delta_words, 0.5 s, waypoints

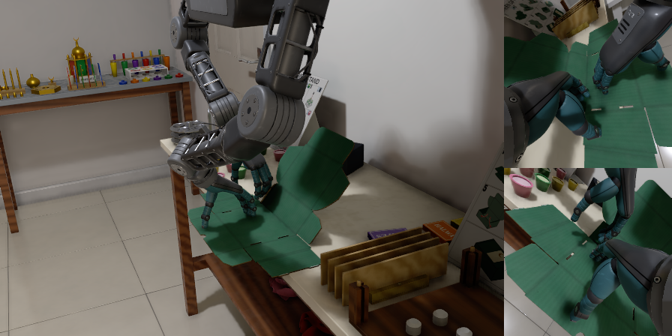R -98 612 1287, 0 100 -1, 83 1 56, 96, tips 15 -18 120, 21 111 121, 4 112 122, -12 112 118. L -44 574 1384, -9 99 10, -73 -13 67, 70, tips 15 -4 124, 21 -89 125, 4 -89 125, -12 -89 122. Base. Camera 1427, -2 35 94, 100 5 0

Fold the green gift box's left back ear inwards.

R down 7 tipnear 1 tipleft 2t500500500i500500500m502497502r500500500 L right 29 down 5 near 4 cw 3 open 1t500500500i500500500m500500500r500499500 B500500500
